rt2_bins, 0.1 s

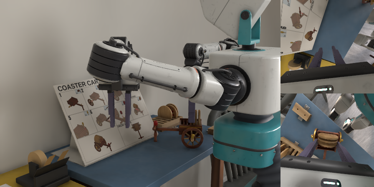R 321 -83 111, 0 0 -100, -52 86 0, 80. L 400 250 148, 0 0 -100, -86 -51 0, 40. Camera -361 1077 492, 62 -76 -21, -78 -63 -1

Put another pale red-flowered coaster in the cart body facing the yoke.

0 128 128 128 128 128 128 122 128 128 128 128 128 128 176
